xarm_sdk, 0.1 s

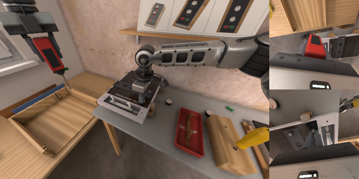R 426 -36 111, 1 0 -100, -89 45 -1, 9. L 451 302 310, 0 0 -100, 65 -76 0, 42. Base. Head 0 40. Camera 125 0 426, 76 0 -64, 0 -100 0
right.set_servo_cartesian([425.8, -35.8, 111.0, -179.7, 0.4, -117.0])
right.set_gripper_position(73)
left.set_servo_cartesian([451.0, 301.8, 309.9, -180.0, 0.0, 40.6])
left.set_gripper_position(323)
base.move(0.0, 0.0, 0.0)
head.move(0.0, 40.1)

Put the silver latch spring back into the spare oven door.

right.set_servo_cartesian([395.9, -13.8, 110.0, -180.1, 0.2, -117.0])
right.set_gripper_position(3)
left.set_servo_cartesian([450.8, 301.8, 310.9, -180.0, 0.0, 40.6])
left.set_gripper_position(246)
